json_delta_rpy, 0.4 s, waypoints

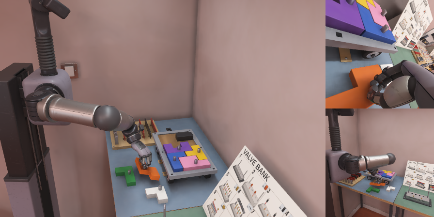R 441 -60 55, 0 0 -100, 75 -66 0, 7, tips 12 26 104, 20 46 105, 5 46 105, -8 34 51. Base. Camera 558 -1222 873, -3 91 -42, 100 4 1

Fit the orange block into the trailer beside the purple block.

{"arm": {"position": {"x": 25.8, "y": 44.9, "z": 87.7}, "rotation": {"roll": 1.7, "pitch": -0.8, "yaw": -1.1}, "grip": 0.00, "thumb": {"thumb_x": 1.0, "thumb_y": 12.0, "thumb_z": -4.0}, "index": {"index_x": -1.5, "index_y": -6.7, "index_z": -2.7}, "middle": {"middle_x": 0.1, "middle_y": -5.6, "middle_z": -2.6}, "ring": {"ring_x": 0.0, "ring_y": 0.0, "ring_z": -2.5}}}
